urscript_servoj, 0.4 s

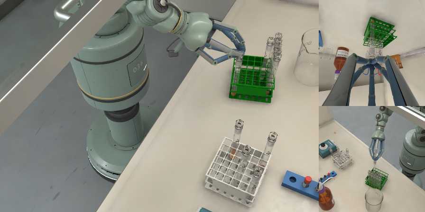R joints 48 3 -14 29 -93 -26 23, 524 -56 190, 63 47 -62, 5 77 63, 0, tips 0 -5 190, 2 -1 190, 3 5 193, -3 4 192, -5 -2 191. Torso joints 101. Camera 728 -779 894, -35 52 -78, 88 48 -7
servoj([0.8299, 0.0535, -0.2503, 0.5099, -1.6245, -0.4478, 0.3978])
rq_move(255)
set_thumb([0.000, -0.005, 0.190])
set_index([0.002, -0.001, 0.190])
set_middle([0.003, 0.005, 0.193])
set_ring([-0.003, 0.004, 0.192])
set_little([-0.005, -0.002, 0.191])
set_torso([0.101])

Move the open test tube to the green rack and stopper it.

servoj([0.8892, 0.0477, -0.2596, 0.4912, -1.6628, -0.4726, 0.4561])
set_thumb([0.000, -0.011, 0.190])
set_index([0.008, -0.002, 0.189])
set_middle([0.005, 0.007, 0.188])
set_ring([-0.005, 0.007, 0.189])
set_little([-0.008, -0.003, 0.189])
